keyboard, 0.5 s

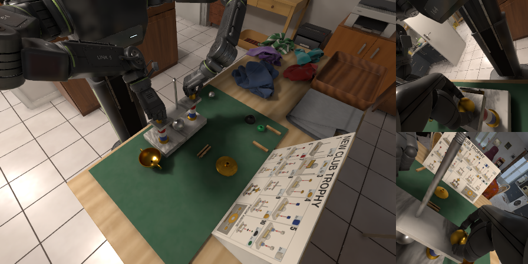R -120 481 427, 0 100 3, 65 3 -76, 12, tips 11 23 104, 15 56 106, 6 38 53, -8 36 47, -18 35 43. L -7 479 553, 1 100 0, 100 -1 10, 12, tips 13 -22 104, 12 -57 105, 6 -37 53, -8 -36 47, -18 -35 43. Base. Camera 657, 2 79 61, 100 -3 0

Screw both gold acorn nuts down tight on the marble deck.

R> a1 r1 s3 k2 e15 x12 thumb 2 1 0 L> w1 e3 x12 index -1 -1 0
